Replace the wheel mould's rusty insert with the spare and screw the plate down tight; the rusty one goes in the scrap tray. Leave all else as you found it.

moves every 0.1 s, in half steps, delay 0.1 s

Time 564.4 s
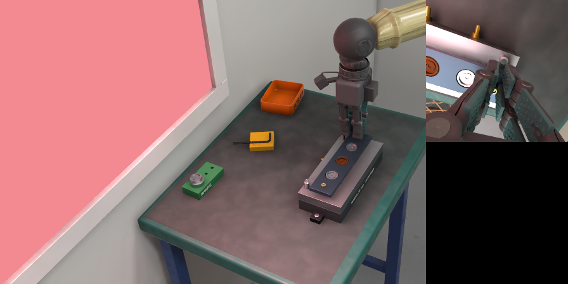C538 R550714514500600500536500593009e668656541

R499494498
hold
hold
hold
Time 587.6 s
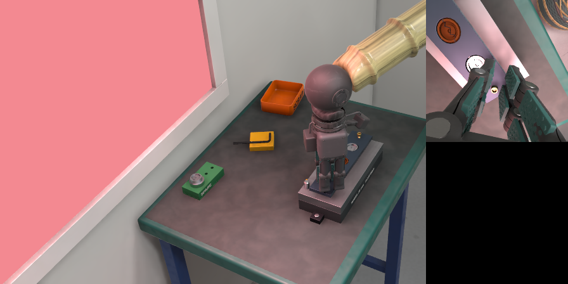C538 R531715474501600500487501401018e640625513

R494498487500608500500
R491498490500608500500
R487500491500612500500
R486500494502616499500
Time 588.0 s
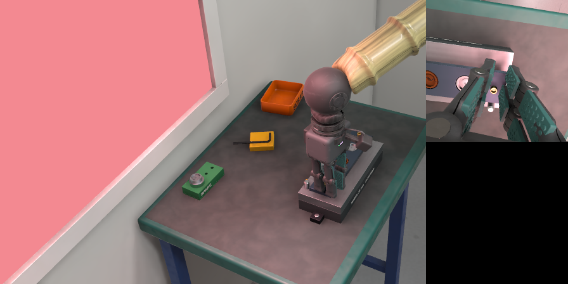C538 R530716471501600500418501443018e637615502

R486498495502614499500
R487498497501610502482
R492498500501572502500
R496498501500526500500
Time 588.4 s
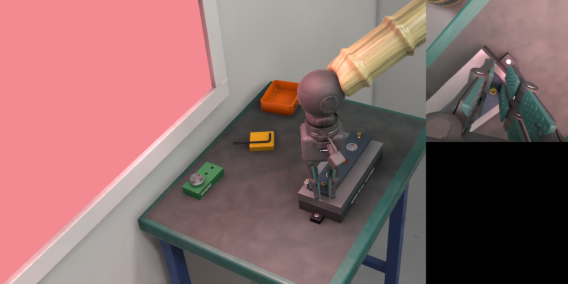C538 R527716470501600500402501522009e634606489

hold
R500500500500492500500
R506500500502454499500
R511500501500408500500
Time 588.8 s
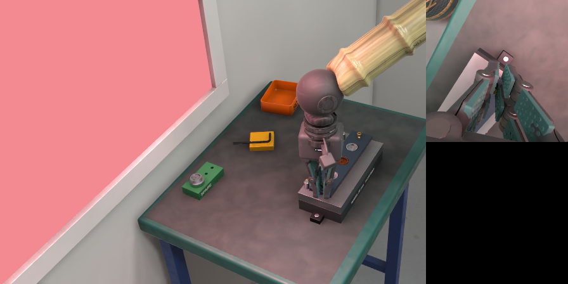C538 R527715470501600500402501521008e634607491

R513500503498388501500
R514500506498384501500e519548569
R511500509500386500500
R509500510500386500500
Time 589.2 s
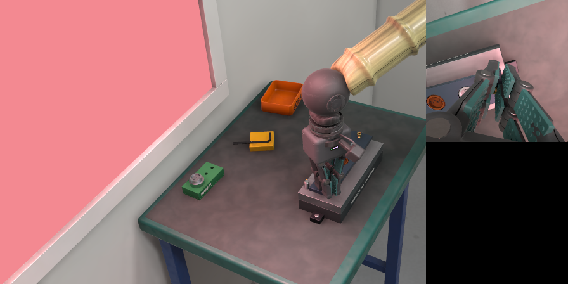C538 R530715471501600500419501442008e638617506

R506500513500388500500
R504500513500392500500
R499500513500394500500
R497500513500394500500
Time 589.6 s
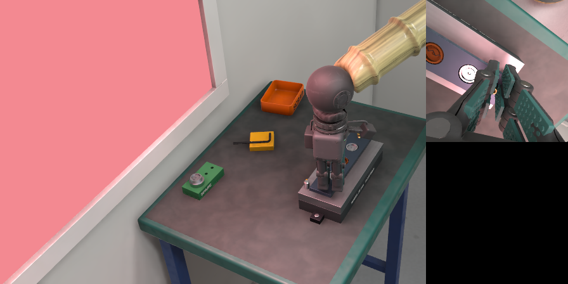C538 R532715474501600501488501401008e641629517

R493500512500394500500
R491502513500392500500
R490502509498394501500
R488502508498396501500
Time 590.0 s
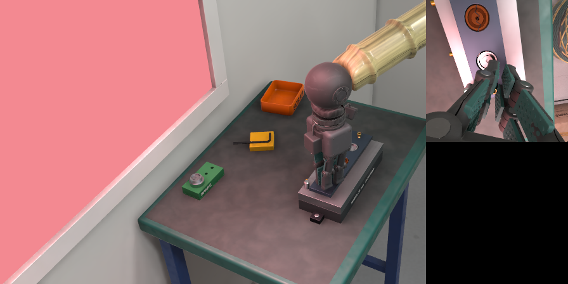C538 R531715477501600501564500423008e640640524

R487502506500398500500
R486502502500398500500
R485502500500398500500
R485502498499398502500
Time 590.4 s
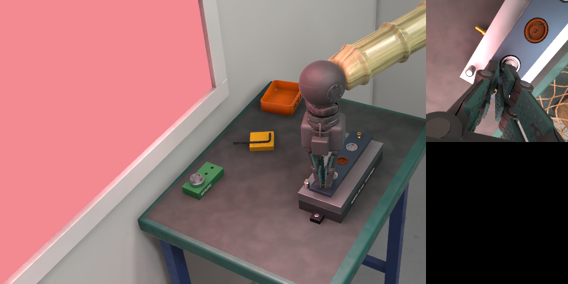C538 R528715478501600501599499490008e637648527

R486502494499396502500
R487502491500394500500
R489502489500394500500
R490502488498394501500
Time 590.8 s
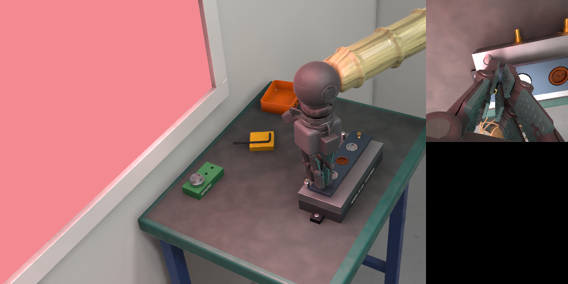C538 R525715477500600501577499564008e634655529

R494502487498394501500
R496502485500392500500
R498502484500392500500
R500502485498396501510
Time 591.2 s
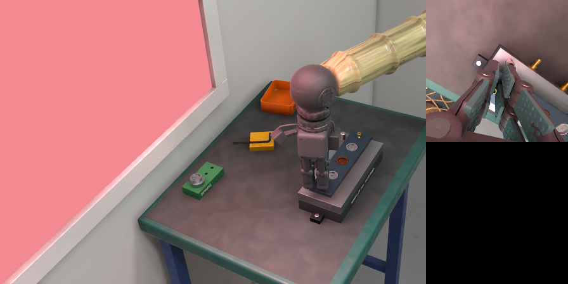C538 R524715475500600501507499600008e631661529

R502502491498430499500
hold
R499500498500496500500
hold
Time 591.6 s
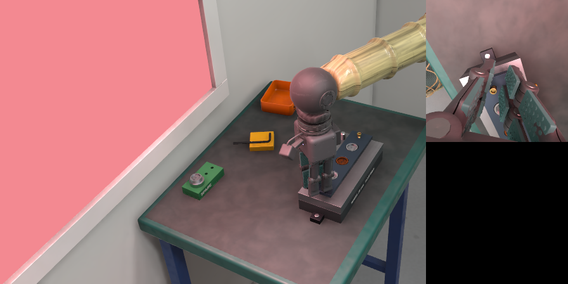C538 R524715473500600500467500594018e630664530

hold
R500500506500544500500e504496501
R499500511500590500500
R501498512500604500500
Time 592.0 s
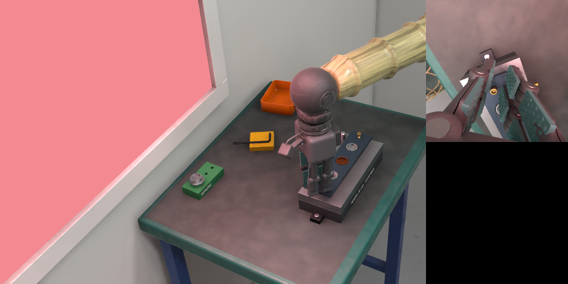C538 R524715474500600500489500599018e631662530

R503498512500604500500
R505498511500604500500
R507500511500602500500
R510500508500602500500
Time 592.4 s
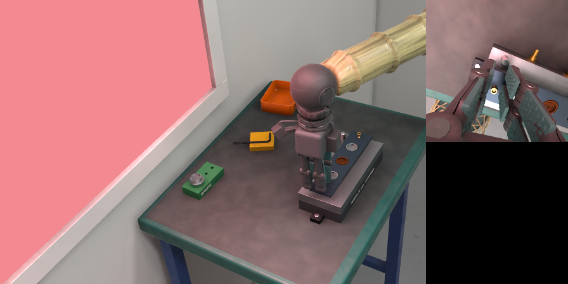C538 R525715477500600500563500577018e634655529

R512500507500604500500
R512498505500602500500
R513498501500602500500e514470492
R512498499502602499500e514468490
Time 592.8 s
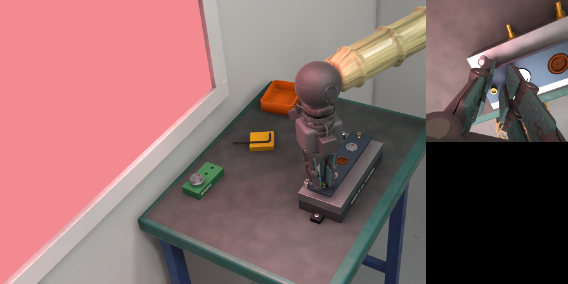C538 R527715478500600500599500510018e638648527

R513500496500604500500
R511498493500602500500
R510498491500602500500
R509500489500602500500
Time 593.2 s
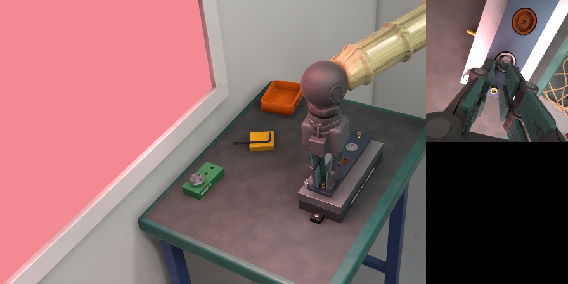C538 R530715477500600500577500437018e640640524

R507500488500602500500
R505498488500602500500
R501498487500604500500
R498498486500606500500
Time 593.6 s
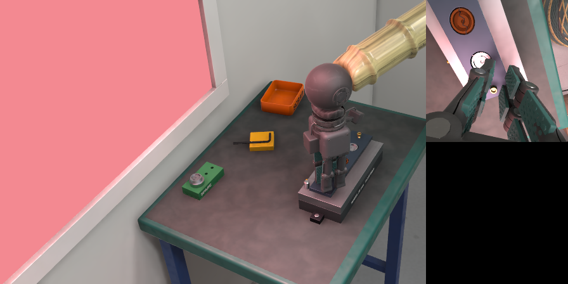C538 R531715475500600500510500400018e641630517

R496500487500606500500
R494498487500606500500
R495498489500588500482
R496498495502548499500
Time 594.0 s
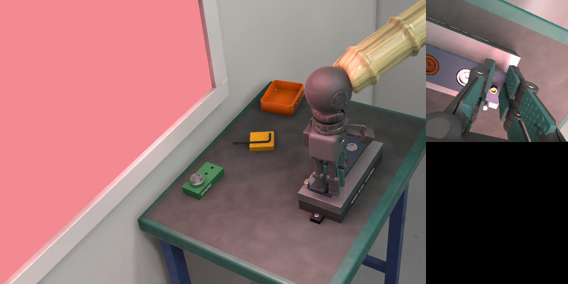C538 R531715472501600500436500424018e639619508

hold
hold
R501500502500482500500
R504500505500440500500
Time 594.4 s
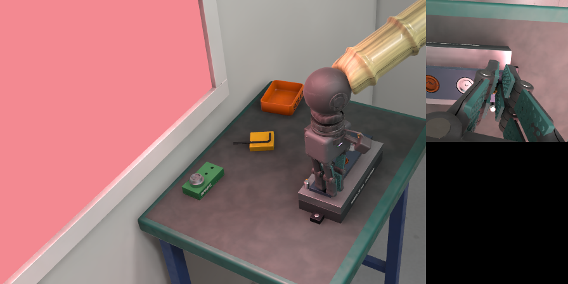C538 R530715471501600501427501431008e639619507

R505500511498406501500
R504500513498394501500
R502500514500392500500
R499500513500394500500
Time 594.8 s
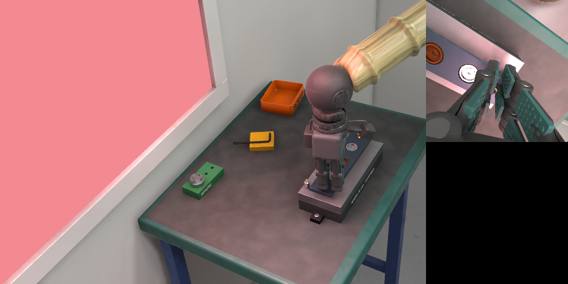C538 R532715474501600500488500401008e640630517

R495500512500396500500
R492500510500396500500
R491502511500398500500
R490502509500398500500
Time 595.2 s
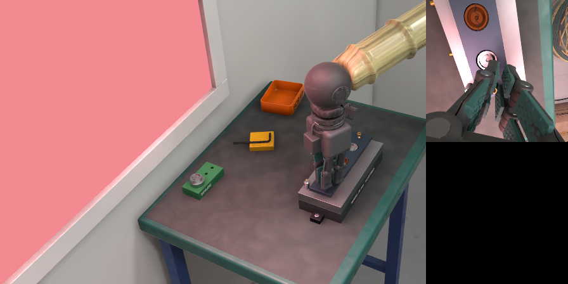C538 R531715477501600501562500422008e640640524

R487502506500396500500
R487502504500396500500
R486502502498398501500
R485502500498398501500
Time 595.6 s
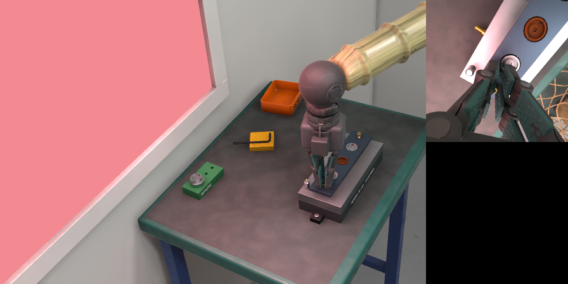C538 R528715478501600501599499488008e637649527

R486502495501398502500
R488502493501398502500
R489502491498398501500
R489502491498398501500
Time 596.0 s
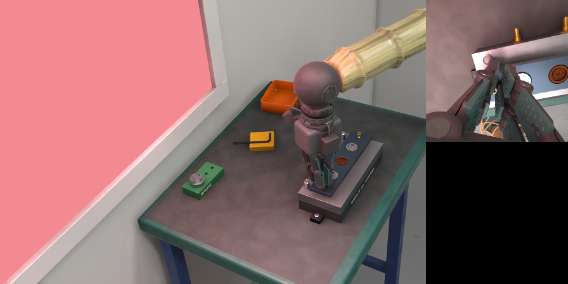C538 R526714477500600501579499562008e634656529

R492502488500396500500
R494502487500398500500
R496502487500396500500
R500502485500396500500
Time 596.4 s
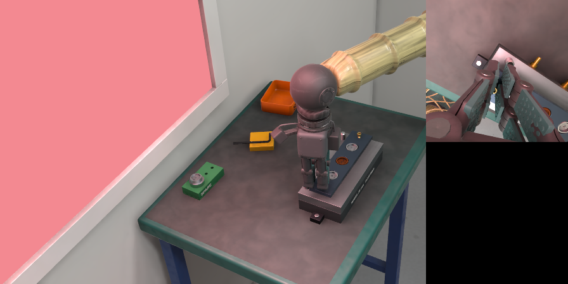C538 R524714475500600500511500599008e631662530

R501500489500422500500
R501496496500464500500
hold
hold
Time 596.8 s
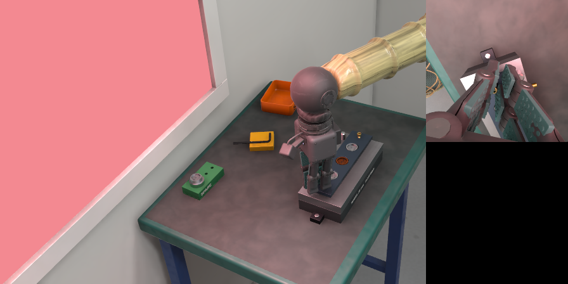C538 R524714473500600500466500594008e631664530

hold
R499502498
R499504498
hold
R500502500500500500510
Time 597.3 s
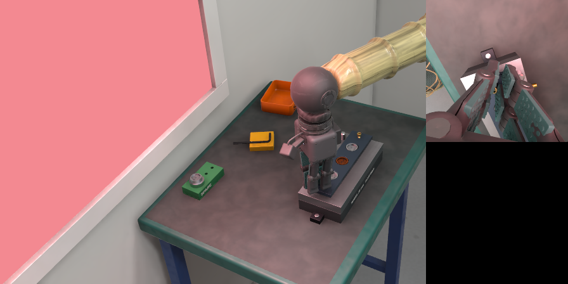C538 R524714473500600501467500594008e630664530

hold
hold
hold
R500494500500502500503
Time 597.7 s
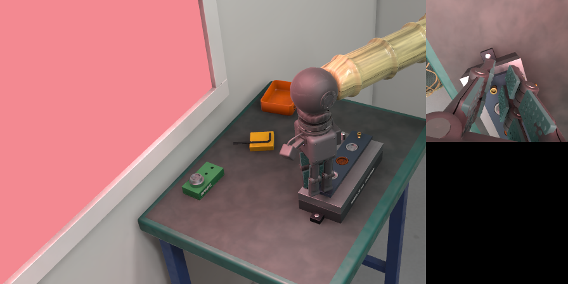C538 R524715473500600500467500594018e630664530

R503478503500512500500
R507464509500530500509
R515472517500562500500e522480504
R521490523500590500508
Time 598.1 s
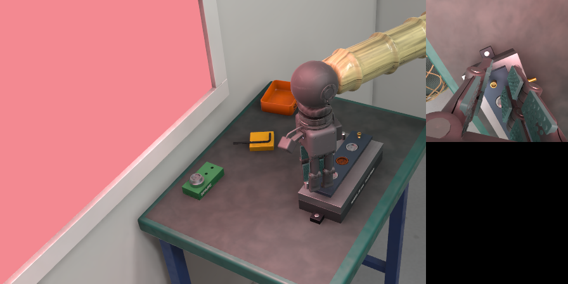C538 R525710475500600501484500599030e633660530

R523498529500600500500
R523498529500602500509
R524500527500604500500
R524500527500604500508
